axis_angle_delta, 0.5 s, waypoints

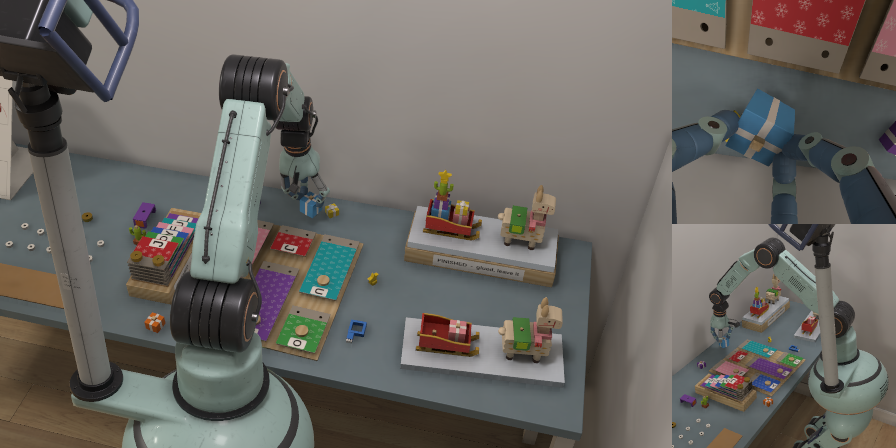R 550 26 79, 10 -2 -99, 36 93 1, 23, tips 0 -45 147, 5 4 146, -6 4 146. Base. Camera -800 -402 1354, 69 18 -70, 25 -97 -1

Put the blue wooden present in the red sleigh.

position: -11.9 -14.7 3.7; rotation: -0.01 0.08 -1.00 25.7; gripper: 2.2; thumb: 0.0 1.8 -0.4; index: -1.9 -1.1 -1.4; middle: 1.8 -1.0 -1.3
base: 0.0 0.0 0.0
